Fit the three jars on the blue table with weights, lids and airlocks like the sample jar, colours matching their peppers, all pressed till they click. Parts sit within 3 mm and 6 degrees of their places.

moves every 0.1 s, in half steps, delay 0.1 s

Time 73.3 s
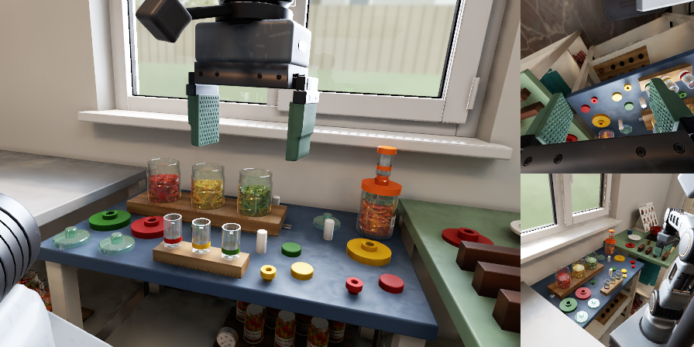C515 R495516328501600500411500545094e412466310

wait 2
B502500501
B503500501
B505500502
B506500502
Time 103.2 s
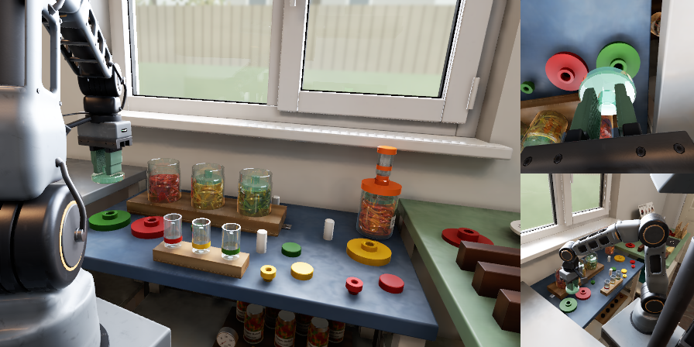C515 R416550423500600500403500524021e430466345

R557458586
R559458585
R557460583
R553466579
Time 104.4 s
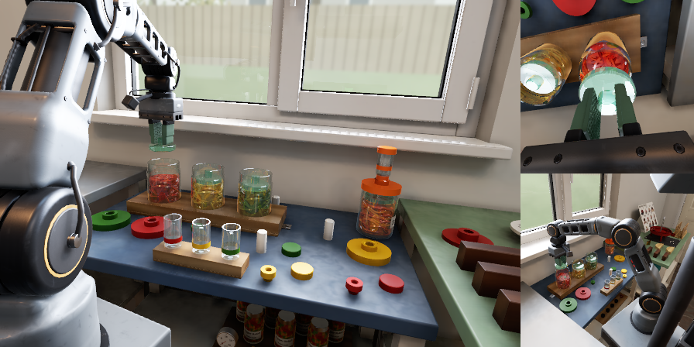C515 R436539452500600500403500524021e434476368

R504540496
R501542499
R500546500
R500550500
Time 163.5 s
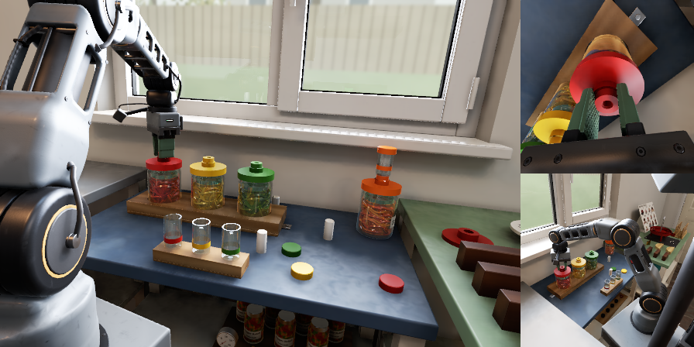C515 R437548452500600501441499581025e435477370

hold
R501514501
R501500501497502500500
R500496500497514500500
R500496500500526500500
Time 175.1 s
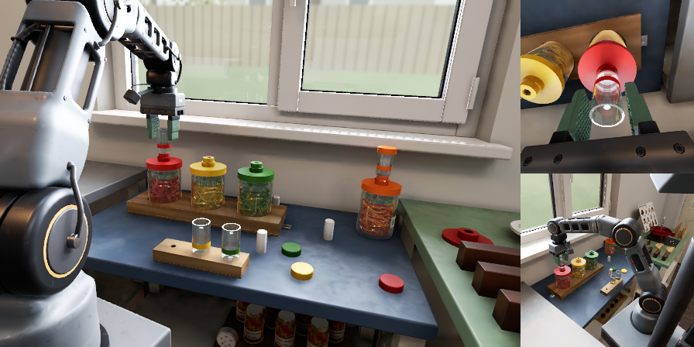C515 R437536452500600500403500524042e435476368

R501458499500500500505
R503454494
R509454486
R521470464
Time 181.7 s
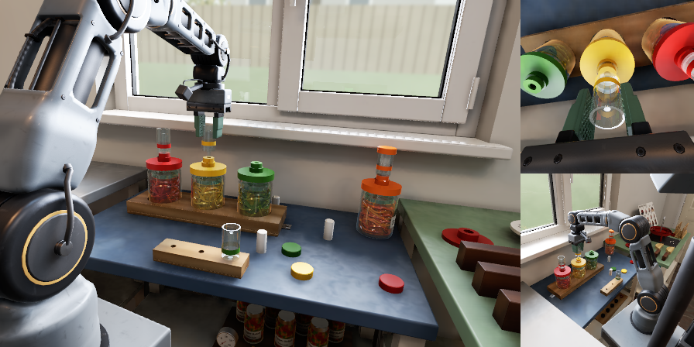C515 R467533445500600500403500524033e444474363

R500526500
R500524500
R500526500
R500536500
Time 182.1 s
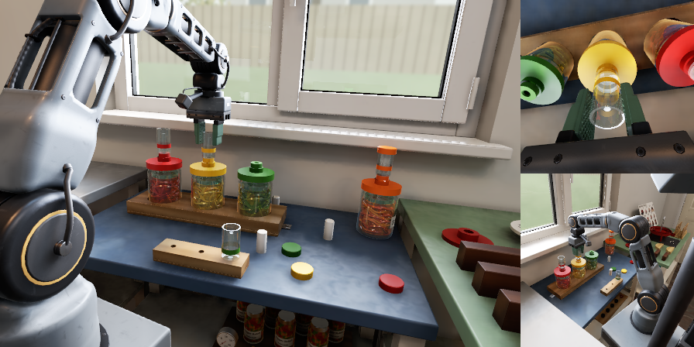C515 R467536444500600501403500524033e444474364

hold
R500536503
hold
hold
R500518503496500501510
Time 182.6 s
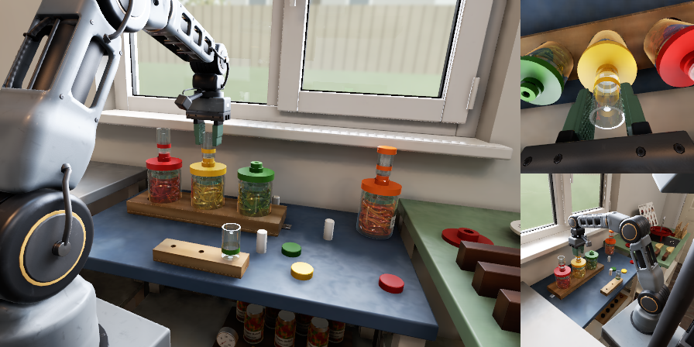C515 R467537444500600501403500524033e444474364

R501504501496500501509
R500500500
R500500500500500500500
hold
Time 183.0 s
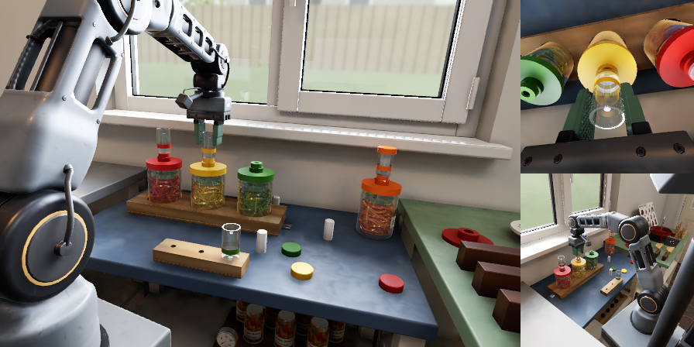C515 R467537445500600500403500524036e444474364

R500496500
R500486500
R500476500
R500464500
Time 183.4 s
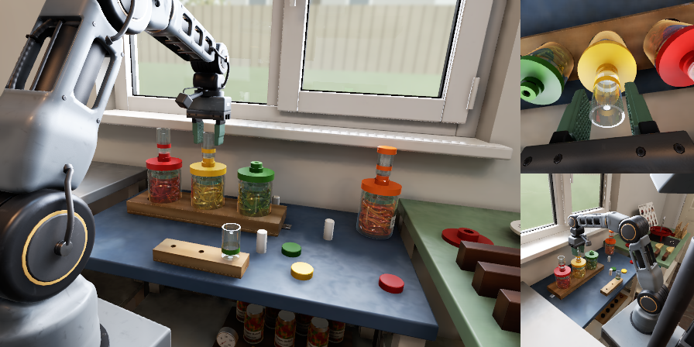C515 R467536445500600500403500523042e444474364

R501458499500500500492
R510452499500496500500
R523452501503490500500
R541468500506480500500
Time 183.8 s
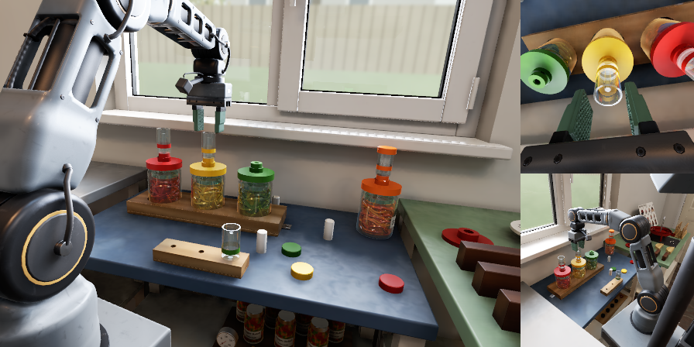C515 R468527444500600500403500523042e444474363

R557492500507472499500
R571516500507466499500
R576530501510464499500
R581540499511462500500
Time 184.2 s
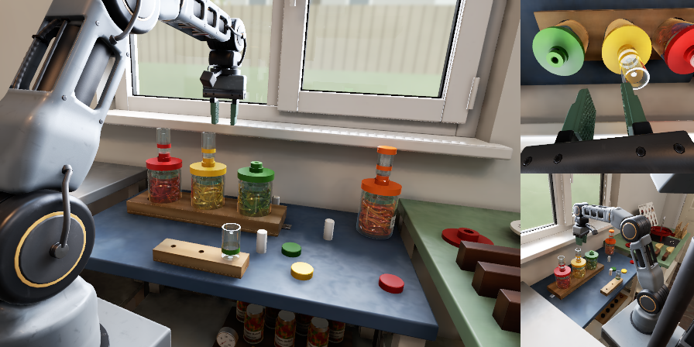C515 R478524444500600505400500504034e448474363

R579544498510460502500
R581546499510460502500
R581546499510460502500
R579546498510462502500
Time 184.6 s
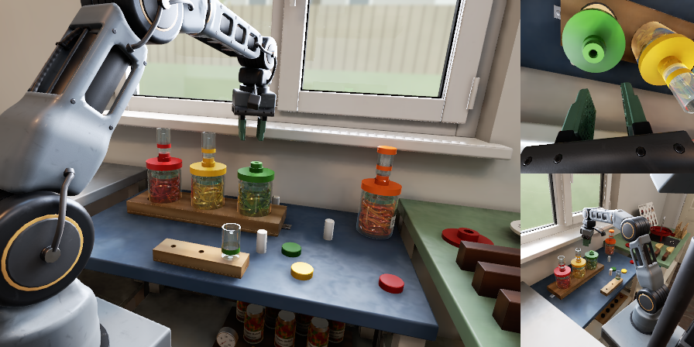C515 R495533444496599511403499476034e455477365

R578546499508462503500
R578546499510460505500
R579548498510460505500
R579552498508462506500
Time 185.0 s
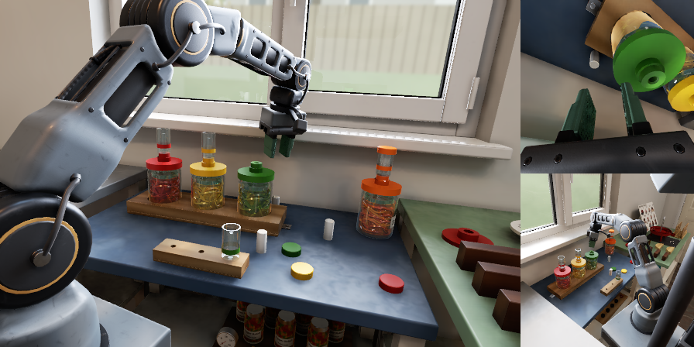C515 R512543444490598516413499450034e466485369

R577556498508462506500
R569568499507466505500
R555574498507472505500
R528568501503482503500
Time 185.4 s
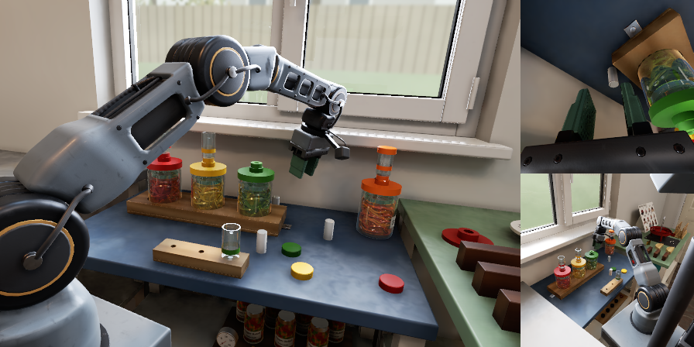C515 R528555443481597518430500429034e478498374

R504554504
R482538513
R471530519
R464520525
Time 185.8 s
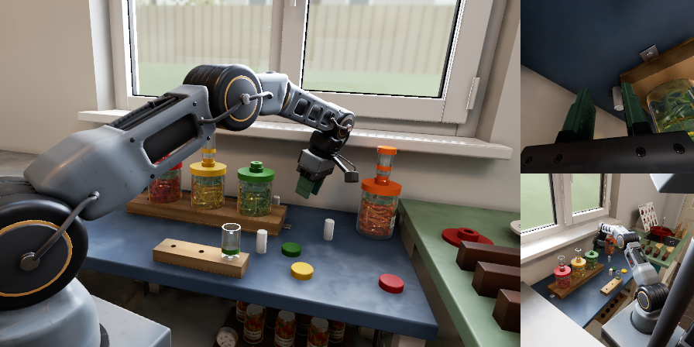C515 R530567444479596517436500423034e482505376

R461512525
R461508525
R462506527
R461504528
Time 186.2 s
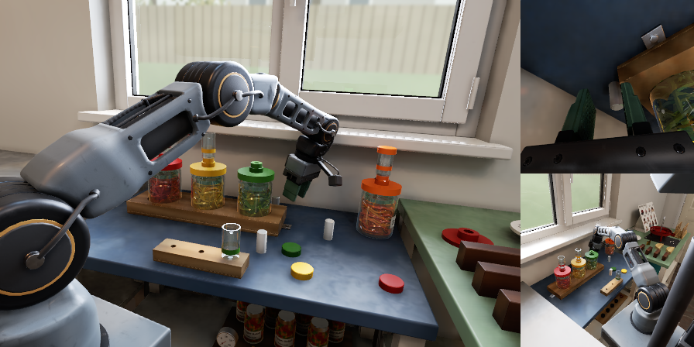C515 R522570449479596517436500423034e478504378

R459500527
R461500525
R466500523
R480502513
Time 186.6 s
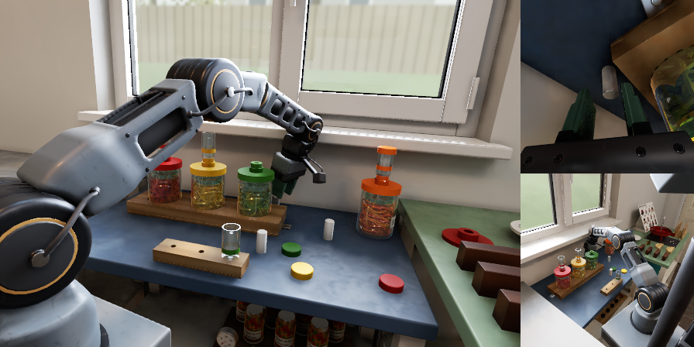C515 R514570455479596517436500424034e474503381

R493500504
hold
hold
R499508501500500500497
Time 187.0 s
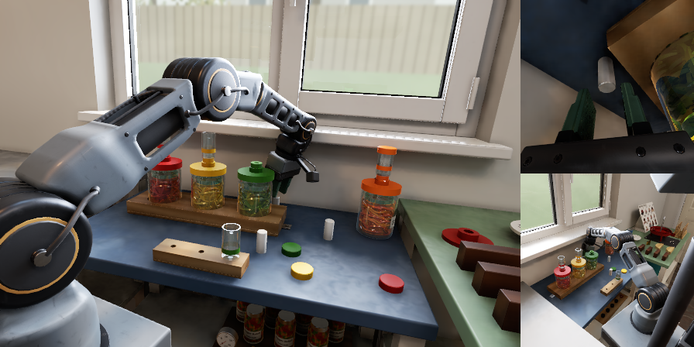C515 R511570457479596517436500424034e473503381

R499516501
R499520501
R500516500
hold
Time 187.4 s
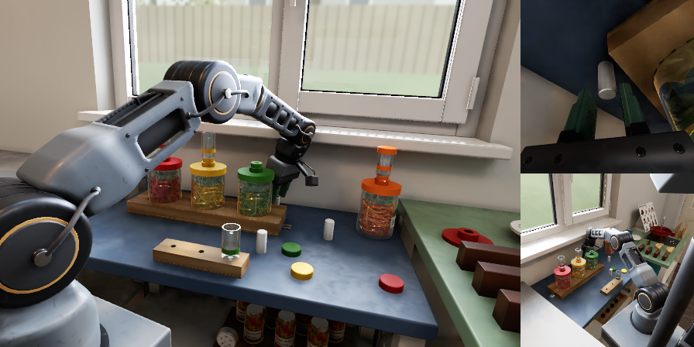C515 R511574457479596517436500424031e473504382

R500502500
hold
R500500500500500500485
hold
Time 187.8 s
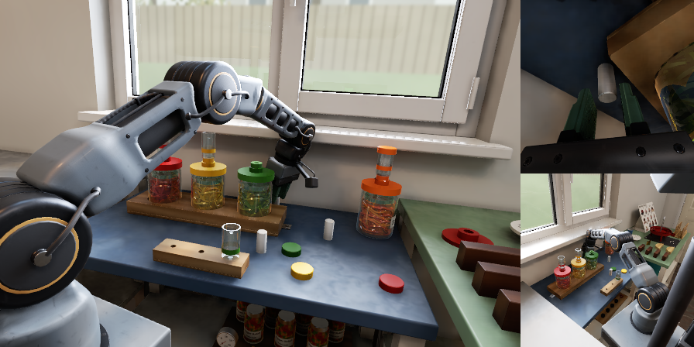C515 R511574457479596517436500424026e474504382

hold
hold
R500496500
R500492500500500500495
R504488499
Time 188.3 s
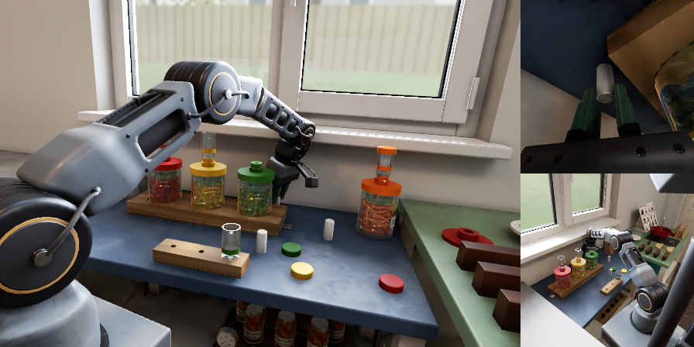C515 R511574457479596517436500424020e474504382

R512486495
R524488491
R537494487
R543500482
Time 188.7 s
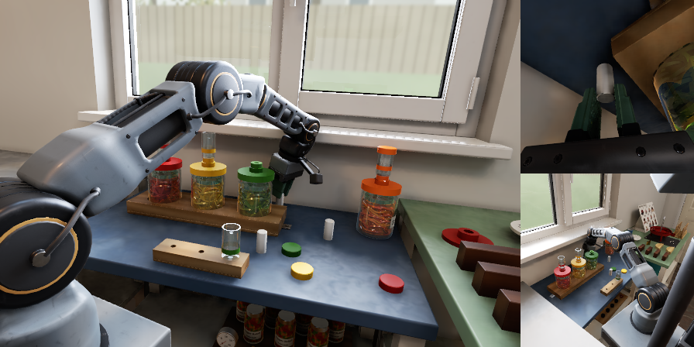C515 R515571456479596517436500423020e474504381

R543500479
R539498475
R537496472
R533492467
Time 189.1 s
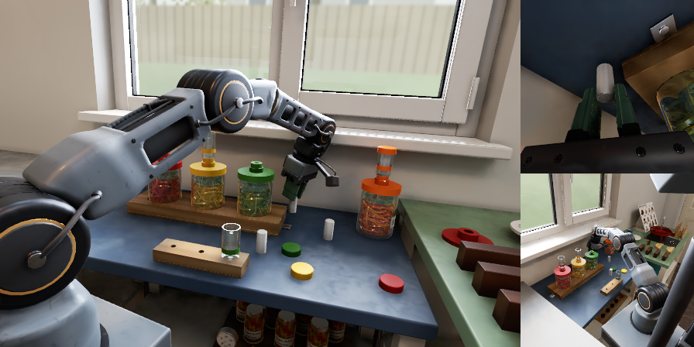C515 R523571451479596517436500423020e479507380

R530486467
R524478470
R517466477
R508446485500502500500
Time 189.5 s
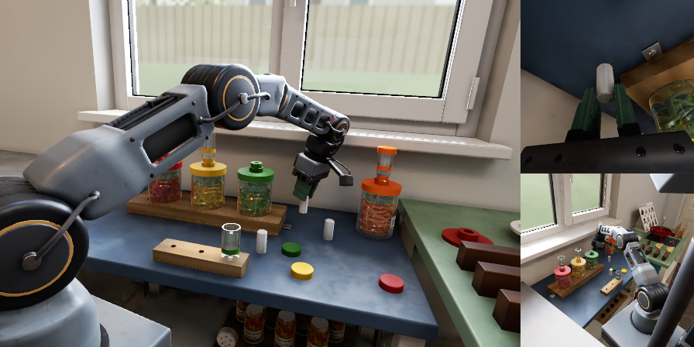C515 R529568445479596517436500424020e481505377

R498422491500504500500
R476408498500510500500
R448408502500516500500
R423418505500522500500
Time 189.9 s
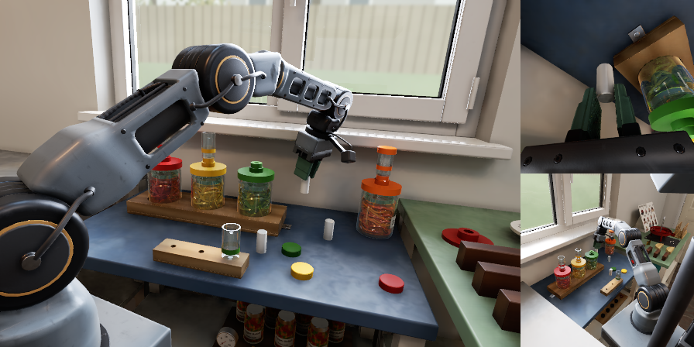C515 R527552443480596519432500427020e479499373

R411426503500528500500
R405434503500530500500
R402436503500530500500
R401440504499530501500
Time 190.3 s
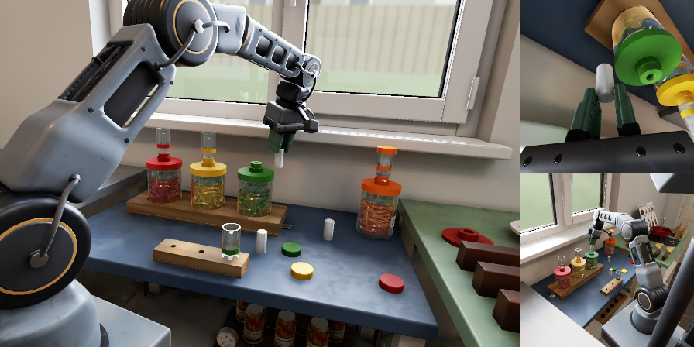C515 R508536444484596523419501442020e466483367

R401440504499530501500
R402440506500530500500
R404440504500530500500
R405442503500530500500
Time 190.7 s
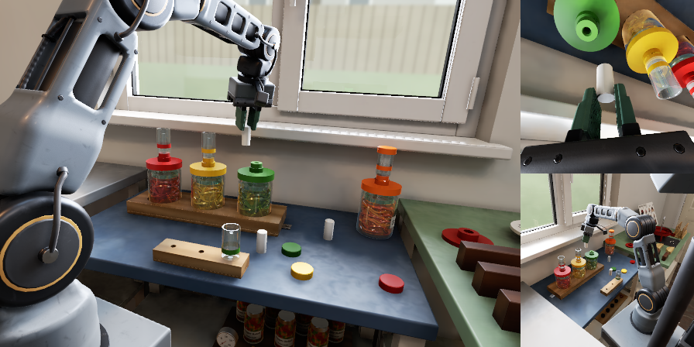C515 R487524445490596525408500461020e452474359

R408446503500530500500
R423462502500526500500
R445488502499518501500
R469504501
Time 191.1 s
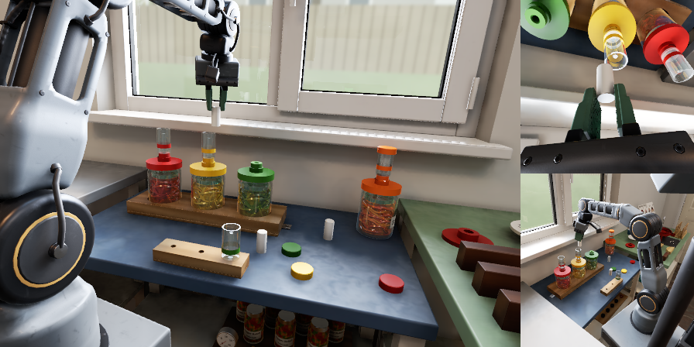C515 R469514446495596527402501480020e444469353

R487506501500504500500
hold
hold
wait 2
R501512501
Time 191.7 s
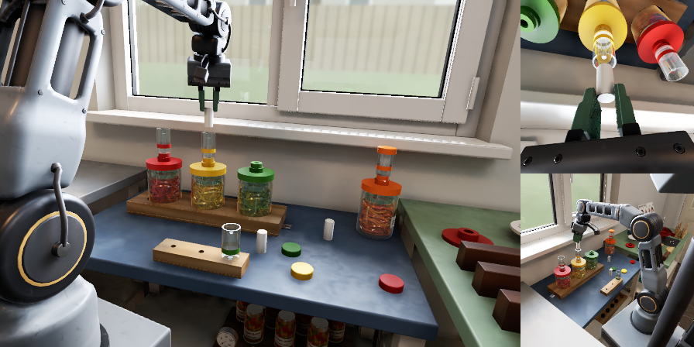C515 R467515446496596527401500483020e442469352

R501524504
R500528503
R500526500
R501532499
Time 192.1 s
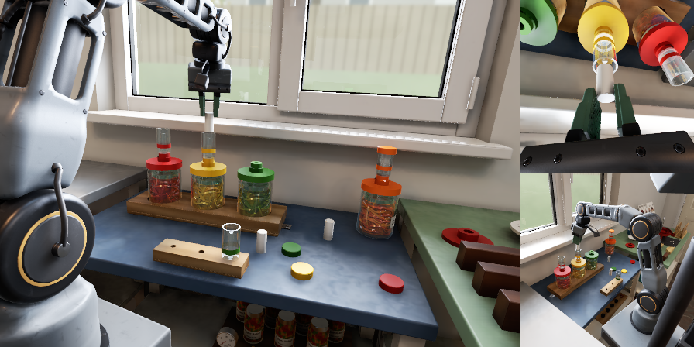C515 R467518446496596527401500483020e442469352

R501540499
R500538500
R500528500
R500516500
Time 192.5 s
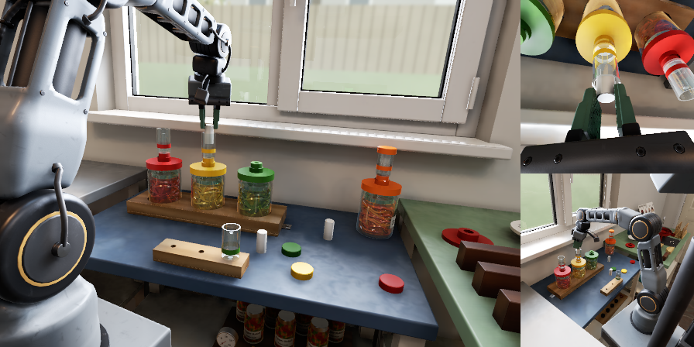C515 R467526446496596527401500483020e442469353

R500506500
hold
hold
R500502500501500501510
R500502500501500501508
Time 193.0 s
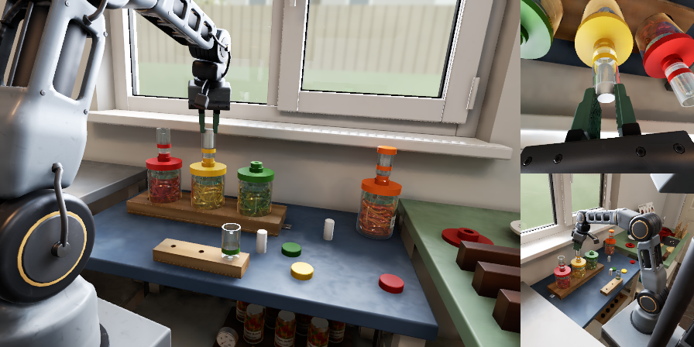C515 R467528446496596527401500483020e442469353

hold
hold
hold
hold
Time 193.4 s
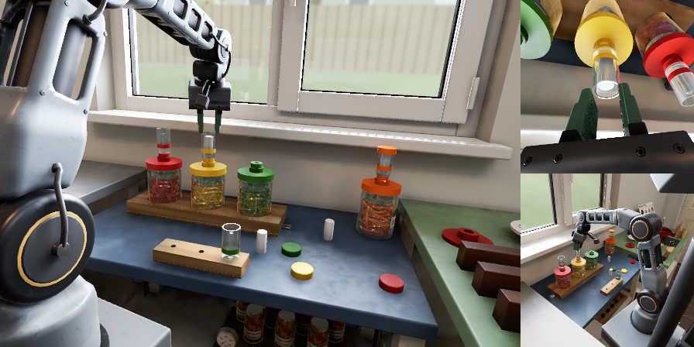C515 R467528446495596528401500483028e442469353

R501492499
R503472494497502500500
R508464476496504498522
R516476450493510498500
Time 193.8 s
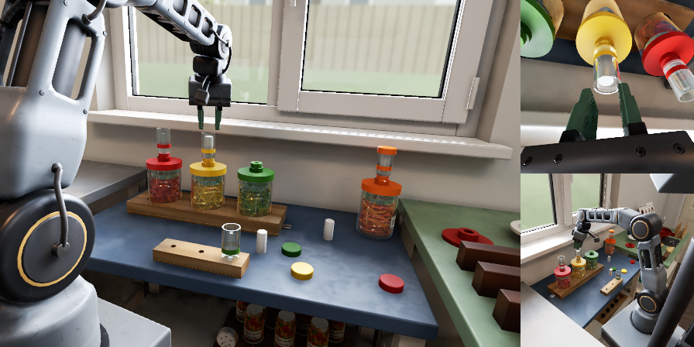C515 R467526446495596527401500483028e442469352

R524502426492514500500
R529530411489516500500
R532550405487518498500
R533558402487518498500
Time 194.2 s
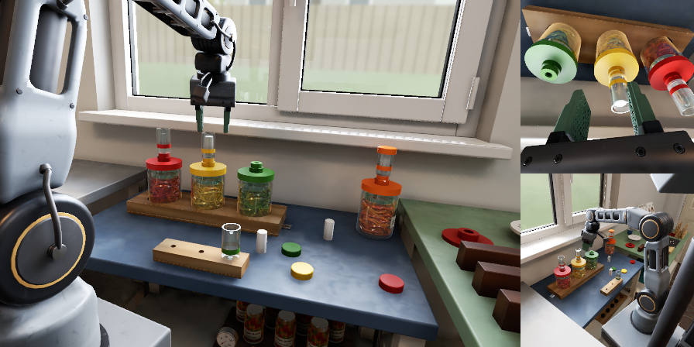C515 R472526432498598522400500492046e441466343

R531558404487518501500
R531560404487518501500
R531560407487518501500
R531560407487518501500
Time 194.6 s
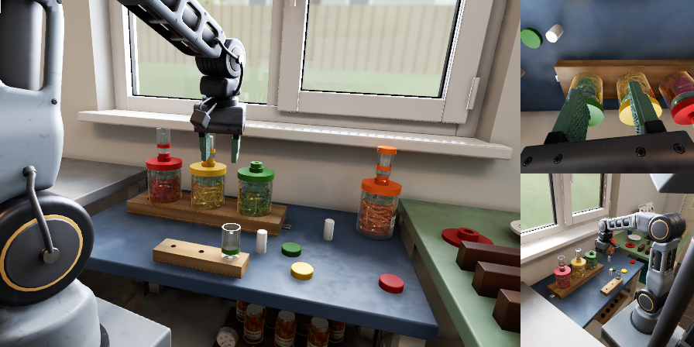C515 R479540409500599512400500507050e438465334

R531560407487518501500
R529558408487518501500
R525552418487514501500
R520540436490512501500
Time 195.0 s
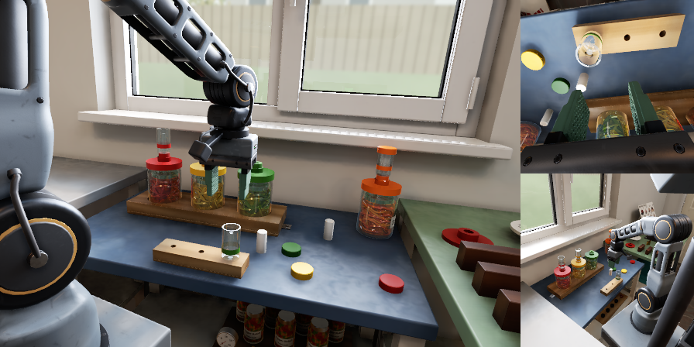C515 R485552390500600504402500520050e437464330

R513526461
R506510483497504500500
R502502496
hold
